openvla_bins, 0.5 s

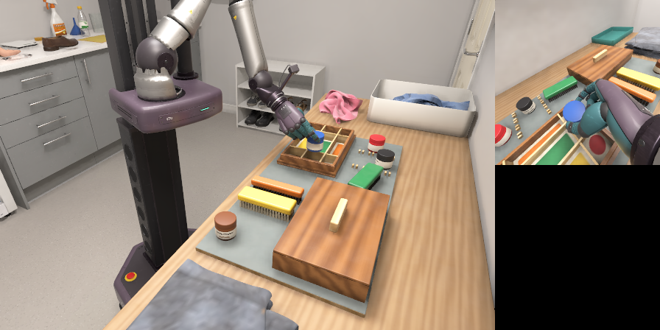R 207 -92 1011, 72 57 39, 5 51 -86, 30, tips 15 14 124, 15 74 125, 6 45 63, -10 43 56, -22 42 51. Base. Camera 1359, 0 -86 -51

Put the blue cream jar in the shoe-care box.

128 147 138 123 129 131 40 128 128 128 128 128 128 128 128 128 128 128 128 128 128 128 128 128 128
